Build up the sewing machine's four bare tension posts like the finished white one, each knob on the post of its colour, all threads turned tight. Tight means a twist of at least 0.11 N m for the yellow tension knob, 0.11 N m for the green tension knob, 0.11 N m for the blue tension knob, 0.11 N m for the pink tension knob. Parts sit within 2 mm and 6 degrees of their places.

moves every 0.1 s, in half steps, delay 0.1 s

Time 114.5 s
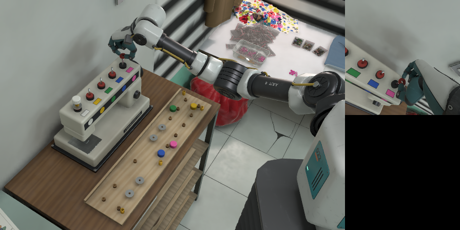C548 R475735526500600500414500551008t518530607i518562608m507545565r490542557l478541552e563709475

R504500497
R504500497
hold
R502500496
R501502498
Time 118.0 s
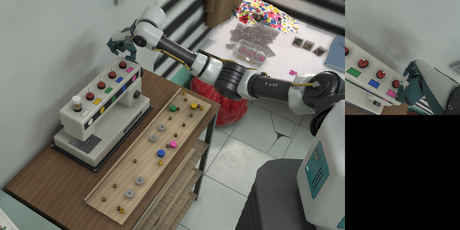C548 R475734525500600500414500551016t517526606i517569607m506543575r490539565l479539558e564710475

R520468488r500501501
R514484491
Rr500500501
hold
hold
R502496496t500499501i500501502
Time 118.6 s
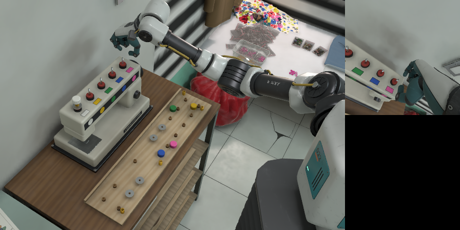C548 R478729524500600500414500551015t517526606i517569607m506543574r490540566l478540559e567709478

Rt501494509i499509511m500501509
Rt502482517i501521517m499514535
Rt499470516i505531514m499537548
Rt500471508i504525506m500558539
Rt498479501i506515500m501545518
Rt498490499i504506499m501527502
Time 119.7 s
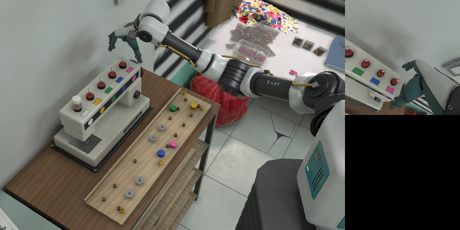C548 R479729523500600501414500551089t515495624i524599626m506598625r490540566l478540559e569710479

R549500440499498502500t500512500i500489500m500488500
R551508416497492501500t500513500i500488500m500488500
R546514395498482499500t500512500i500488500m500488500
R537522382498476499500t500511500i500488500m500488500
R526528376500472500500t500510500i500488500m500489500
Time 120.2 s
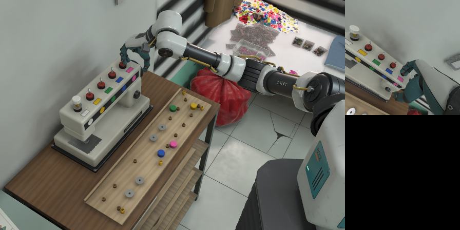C548 R490731506500600501411499545052t515514625i524581625m506580625r490540566l478540559e588713485

R517534376498472499500t500508500i500495500m500495500
R509538374498470499500t500502500i500495500m500496500
R505542378498472499500t500499500i500499500m500499500
R500546378500470500500t500503499i500496499m500496499r500500499
R497548381500472500500t500500499i500499500m501500500r500501500
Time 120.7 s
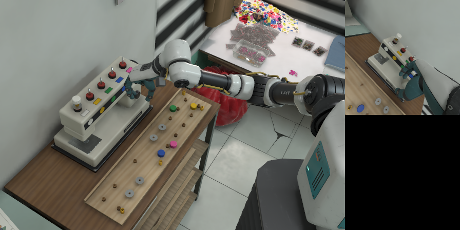C548 R493741477500600500403500523036t515521625i524571625m506571625r490540566l478540559e589729472

R493550384500472500500t500505499i500498499m500498499r500500499
R492554385500472500500t500506499i499497500m500498499r500500497l500500498
R492560390500472500500l501500497
R490566393500472500500i500498500m500498500r500500497
R488572397500472500500t500496501i501503500m500502501r500500502l500500502
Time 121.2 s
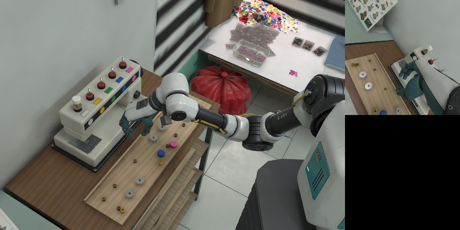C548 R492752453499600500400499502026t515527623i523567625m506568624r490540563l478540557e586742448

R487578403500472500500r500500502l500500502
R489586409500472500500
R490590425500474500500r500500502l500500501
R492586442500480500500
R496574464500488500500
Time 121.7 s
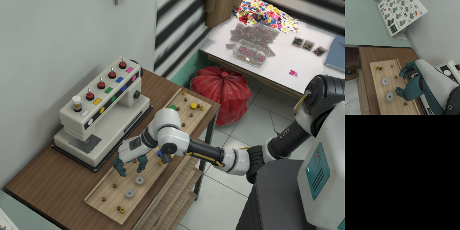C548 R489772430500600500402500479032t515524624i524570625m506570625r490540565l479540559e587747424

R498558478
R498542490
R500526496
R502512496
hold
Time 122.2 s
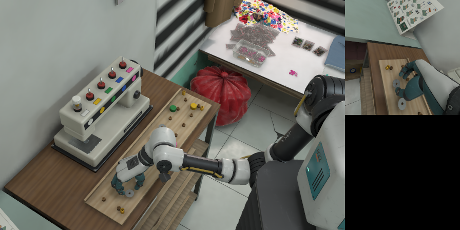C548 R488787425500600500403500474032t515524624i524570625m506570625r490540566l478540559e588747420

hold
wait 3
R498498499
hold
hold
R500496500
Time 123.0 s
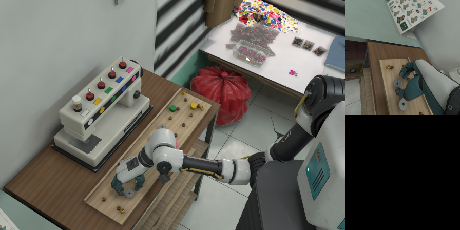C548 R488787425500600500403500474032t515524624i524570625m506570625r490540566l478540559e588747420

hold
hold
R503506499
R504514497
R504522497
R502520496
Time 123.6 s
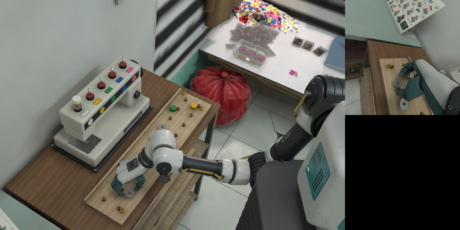C548 R488789425500600500403500474032t515524624i524570625m506570625r490540566l478540559e588747420

R501514498
R501506498t500505500i500497500m500496500
R501502498
R501500498i500497500m500496500
R501500498t500504500i500497500m500496500
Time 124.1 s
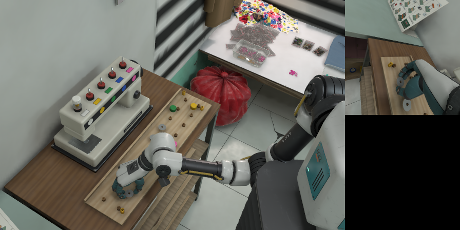C548 R488792425500600500403500474025t515527624i524568625m506567625r490540566l478540559e589747420

R501500498t500499500i500497500m500501500
Ri500496500m500501500
Rt500502499i499501500m500499499
Rt501508498i499500500m500496499r500500498l500500499
Rr500500497l500500497
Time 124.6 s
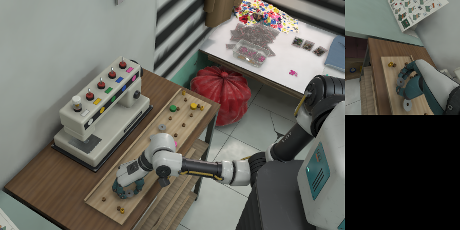C548 R488793425500600500403500474024t515527624i524566625m506566625r490540566l478540559e589747420

Rt500505500
R501494498t500506499i500497499r500500497
R501486498r500500497l501501498
R500472500m500496499l501501498
R500454500t500506499r500500497l501501498
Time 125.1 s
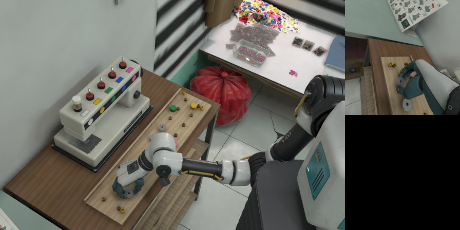C548 R488791425500600500403500474022t515529624i524566625m506566625r490540562l479540556e589747420

R499432506500504500500l500500498
R498412512500510500500
R495396522500518500500t500507498r499501498l500501498
R493388530500524500500
R489384542500530500500
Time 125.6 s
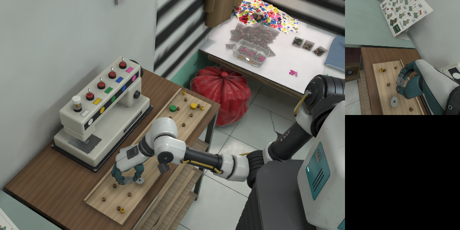C548 R487773428500600500402500482022t515529624i524566625m506565625r490540559l479541553e586747421

R486386553500532500500i499496500r500501499l500500499
R483392563500532500500m500496499
R478398572501532498500r500501499
R473406578501532498500r500501499
R467414584501532498500
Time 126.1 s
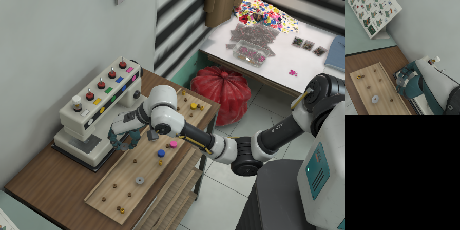C548 R482746445500600500401500511022t515529624i523566626m506565625r490542557l478541552e572740432

R460424590500530500500
R453432595500530500500
R445444597500532500500t500508498r500501499
R438456596502532501500t500509498i500496498m500496498
R434470592502530501500
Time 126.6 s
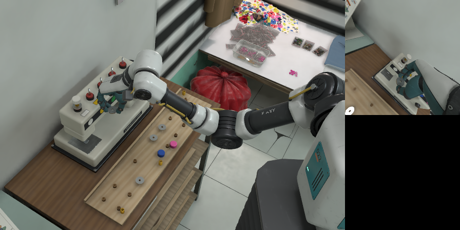C548 R471732466501600499406501533022t515529624i523566626m506565625r490543556l478541551e560730444

R429484585502530501500m500495498
R432494570502524501500
R439504552502514501500t501509498
R453506534504506502500
R469506520
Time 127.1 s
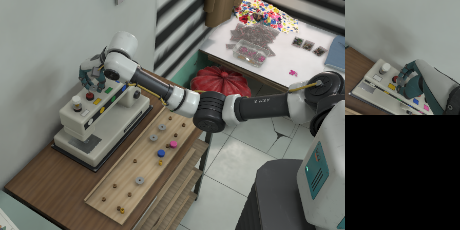C548 R455730483501600499414501551021t515529624i524566625m506564625r490543556l478541551e546715447

R483506507
R495504502
R499504497
hold
hold
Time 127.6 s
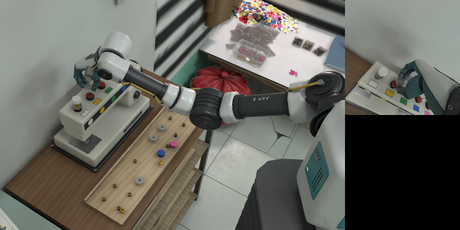C548 R452732486500600500414500551021t515529624i524566625m506564625r490543556l478541551e543711447

hold
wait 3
R505494496
hold
hold
hold
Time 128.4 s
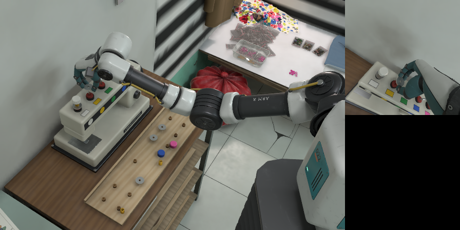C548 R452732485500600500414500551021t515529624i524566625m506564625r490543556l478541551e544711447

hold
R503500499
R503502499
R503504499
R504502497499500502500
R504500497
R504498497
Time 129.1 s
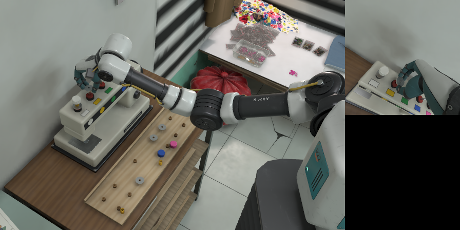C548 R452734485500600500414500551021t515529624i524566625m506564625r490543556l478541551e544712447

R503498499
R501500498
R501502498
R502502496
R504504497
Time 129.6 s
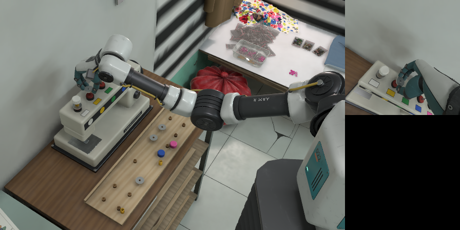C548 R452735485500600500414500551021t515529624i524566625m506564625r490543556l478541551e544712447

R504508497
R503508499
R503508499
R502508496
R502510496
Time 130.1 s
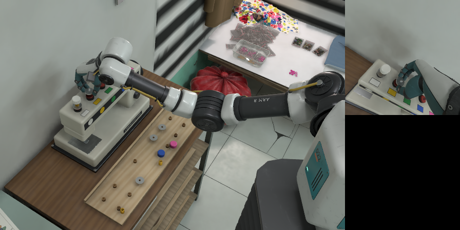C548 R452737486500600500414500551021t515529624i524566625m506564625r490543556l478541551e545713447

R502510496
R503508499
R504508497
R504504497
R502502496
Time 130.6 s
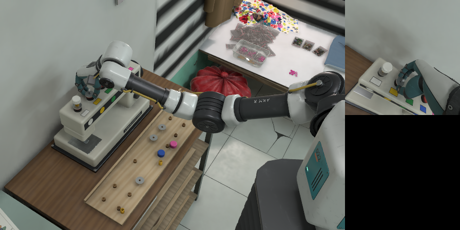C548 R452740485500600500414500551021t515529624i524566625m506564625r490543556l478541551e546714446

R501498498
hold
R503496499
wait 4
R502496496
Rt501506499i500498500m500497499
Rt500501500i500499500m500499500
Rt500498500i500502500m500502500
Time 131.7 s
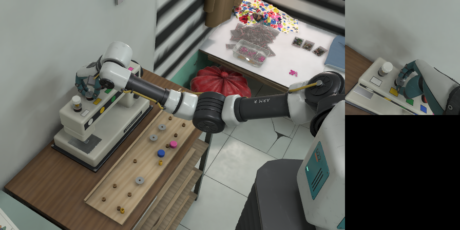C548 R452740485500600500414500551021t515529624i524566625m506564625r490543556l478541551e546714446

Rt500497500i500504500m500504500
Rt500497500
Rt500497500i500502500m500503500r500500501
Rt500497500i500499500m500502500r500498504l500499504
Ri499500500m500502500r500499503l500499503
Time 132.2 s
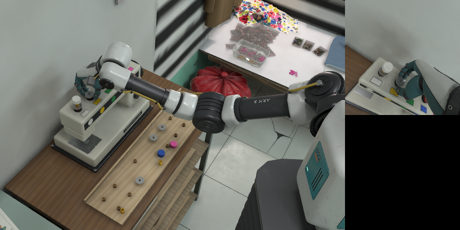C548 R452741485500600500414500551029t515525624i524570625m507568625r490543557l478541551e546714446

R503492499r500498507l501497504
R503478499i500501500l501499504
R506460497501500498500l501499504
R514442491r500500502
R529438479500496500500r500500502l500500502
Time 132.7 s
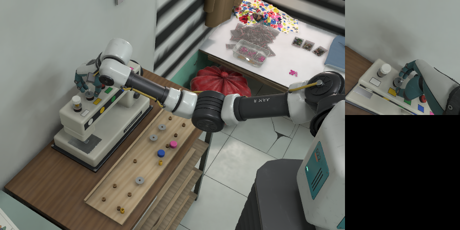C548 R453736485500600500414500551032t515524624i524570625m507570625r490540564l479539558e545713447

R555452459500488500500
R580476438500478500500
R591502426500474500500
R593520418498472499500
R586536414499472497500
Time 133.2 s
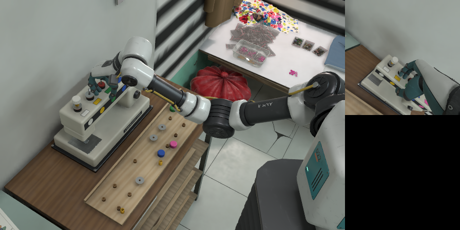C548 R468730474499600501408499539032t515523624i524570625m507570625r490540566l479539559e554723448

R579546413499470497500
R570556413498470499500
R564566416498472499500
R558576420498472499500
R553586424498472499500
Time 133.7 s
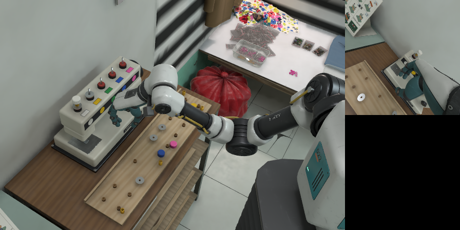C548 R486745453500600500401500514032t515523624i524570625m507570625r490540566l479539559e576740441

R546594434498472499500
R539600443500472500500
R530608455500472500500
R524610463500474500500
R516602474500478500500
